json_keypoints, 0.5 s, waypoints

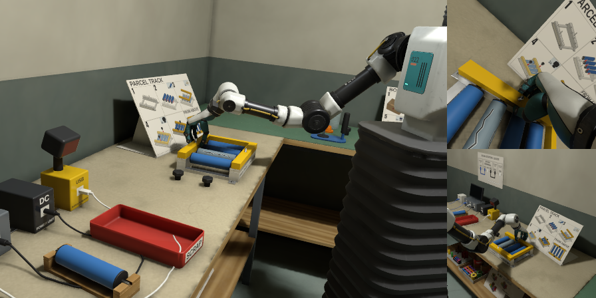R 601 -421 62, -2 0 -100, 87 -49 -2, 24, tips 16 26 124, 21 65 125, 4 65 125, -12 66 122, -28 63 110. Base. Camera 835 902 479, -24 -92 -30, -97 22 10
{"arm": {"points": [603.1, -421.0, 182.1, 581.4, -410.0, 62.5, 619.9, -431.5, 61.7], "thumb": [15.6, 26.2, 124.2], "index": [21.1, 65.0, 125.5], "middle": [4.2, 65.4, 125.3], "ring": [-12.3, 65.5, 121.8], "little": [-27.7, 63.1, 109.7]}, "base": [0.0, 0.0, 0.000]}

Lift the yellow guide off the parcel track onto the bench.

{"arm": {"points": [626.2, -425.3, 185.6, 589.7, -415.1, 70.8, 615.4, -427.9, 65.2], "thumb": [18.5, 60.9, 110.3], "index": [20.0, 45.0, 118.5], "middle": [4.6, 53.5, 121.5], "ring": [-11.7, 61.0, 119.8], "little": [-27.2, 59.7, 109.0]}, "base": [-0.1, 0.0, 0.000]}
